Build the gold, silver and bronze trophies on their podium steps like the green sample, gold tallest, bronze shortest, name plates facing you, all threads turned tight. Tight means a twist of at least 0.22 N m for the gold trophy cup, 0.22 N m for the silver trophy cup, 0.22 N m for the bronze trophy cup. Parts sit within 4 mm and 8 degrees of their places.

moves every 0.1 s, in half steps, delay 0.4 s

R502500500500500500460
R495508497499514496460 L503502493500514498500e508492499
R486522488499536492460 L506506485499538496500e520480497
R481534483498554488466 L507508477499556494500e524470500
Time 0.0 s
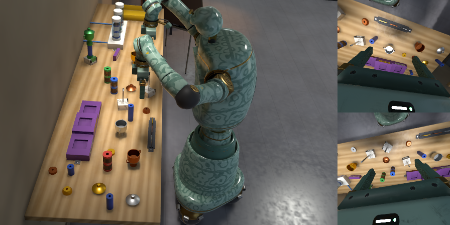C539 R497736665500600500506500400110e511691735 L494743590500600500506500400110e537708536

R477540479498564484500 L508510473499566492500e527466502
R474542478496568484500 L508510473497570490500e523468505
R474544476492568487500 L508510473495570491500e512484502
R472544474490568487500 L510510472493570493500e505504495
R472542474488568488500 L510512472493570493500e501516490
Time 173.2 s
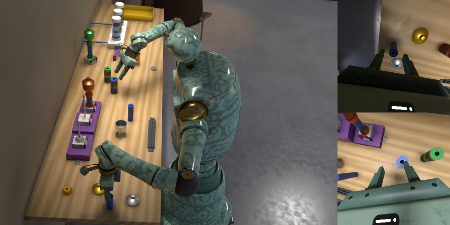C539 R461782675454586479458500591054e540737734 L470791485500600500500500600050e536738458

R537498598502496500500
R539498597502496500500e562504485
R538498595500496500500e550506484
R538498595500494500500e540504486 L500500500
R540498595e534500487
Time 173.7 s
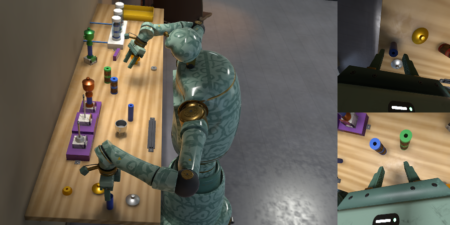C539 R471782702455586477455500589054e565738732 L470791485500600500500500600050e536738458

R540498595502496500500e527496490
R542498595502496500500e519494493
R533500572500496500500
R515502532
R501500506
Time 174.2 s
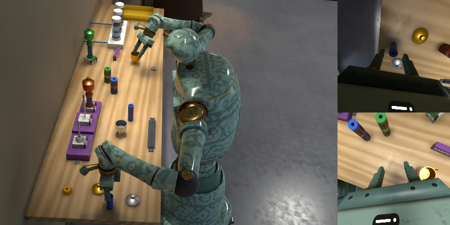C539 R482781729456586476451500587054e577739729 L470791485500600500500500600050e536738458

hold
hold
hold
hold
hold
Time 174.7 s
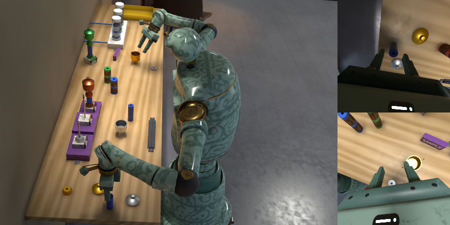C539 R486781739457586475450500587054e578738728 L470791485500600500500500600050e536738458

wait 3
R500500500
hold
hold
L504526499
L506550499500498500500
L506548499
L506530499
L504514499
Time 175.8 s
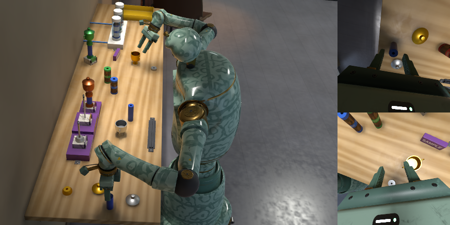C539 R486781739457586475450500587054e578738728 L470793485500600500500500600050e537738458

hold
hold
hold
hold
hold
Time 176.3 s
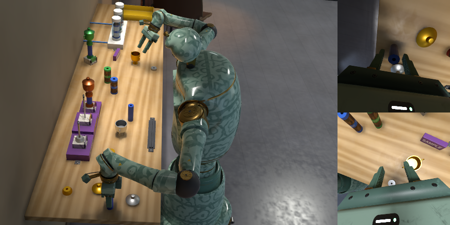C539 R486781739457586475450500587054e578738728 L471801485500600500499500600050e537739458

hold
L500498500500500500460
L500500500500500500460
L500500500500500500460
L500500500500500500490
L496486511500500500490
L486458528500500500490
L475442550
L464442572
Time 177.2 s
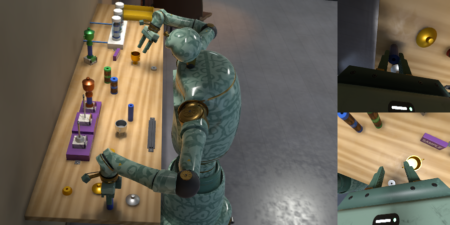C539 R486781739457586475450500587054e578738728 L471800485500600500499500600025e537739458

L458444583
L456446585e413496529
L458446585e414486535
L458444585e415480541
L458446587e418474547
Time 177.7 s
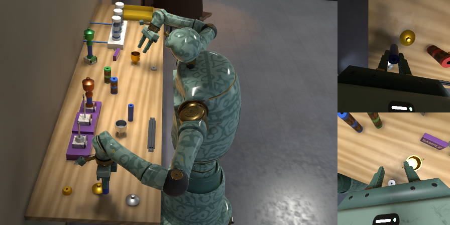C539 R486781739457587475450500587054e578738728 L463787500500600500499500600025e523741461

L456446585
L458446585502500502500
L458446585
L458446585
L458446585
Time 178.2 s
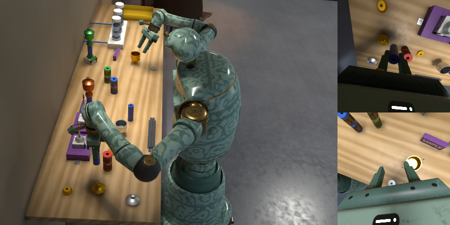C539 R486781739457587475450500587054e578738728 L451772523501600499499501600025e499735474

L460446585
L460446583
L462464574
L471498561500500502500
L481516537
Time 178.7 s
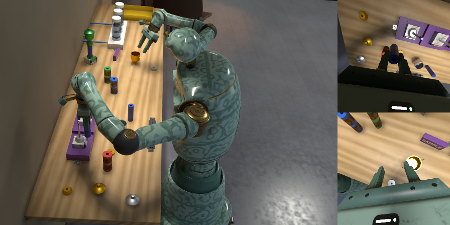C539 R486781739457587475450500587054e578738728 L439757547501600500499500600025e482723494

L492512513
hold
hold
hold
hold
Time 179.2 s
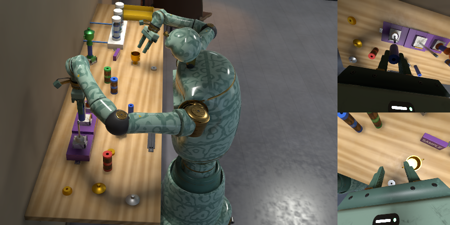C539 R486781739457587475450500587054e578738728 L432754561500600500499500600025e476720507

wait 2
L492502499
L482506499
L482506499
L490504499
L496504501
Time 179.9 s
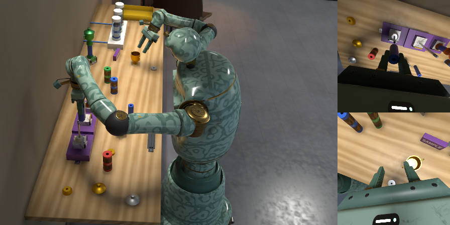C539 R486781739457586475450500587054e578738728 L432755561500600500500500600025e476721507

L500506500
L500510500
L500516498
L502546500
L502576500
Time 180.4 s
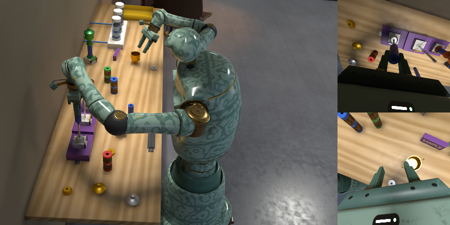C539 R486781739457586475450500587054e578738728 L429757561500600500500500600025e475723509

L502590500
L502586500
L502558500
L502532500
L502512500
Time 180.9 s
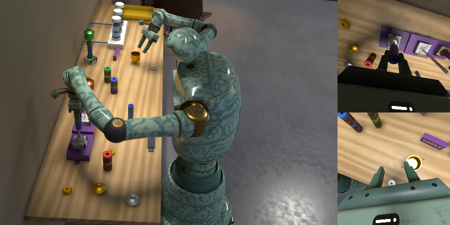C539 R486781739457587475450500587054e578738728 L428772560500600500500500600025e474734507

hold
hold
hold
L502506500
hold
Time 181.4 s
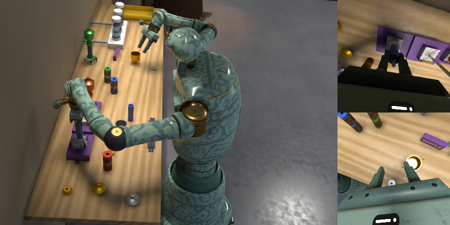C539 R486781739457586475450500586054e578738728 L428780560500600500499500600025e474739506

hold
L500500500
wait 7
R500500500500500500503 L500500500500500500519
hold
hold
R502498498 L502498500
R508504499 L506490499
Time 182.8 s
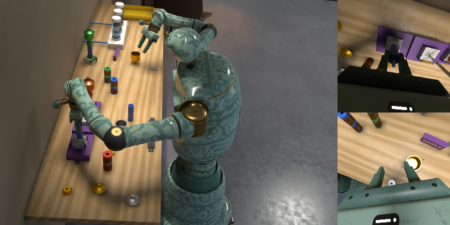C539 R486781739457586475450500587057e578738728 L428780560500600500499500600033e474739507

R526530500 L522456499
R548558499 L536426497
R563572499502500500500e552518472 L540422482499500504500
R564576497e550520470 L533440463499500510500
R556568496e541516474 L513480437500500514500
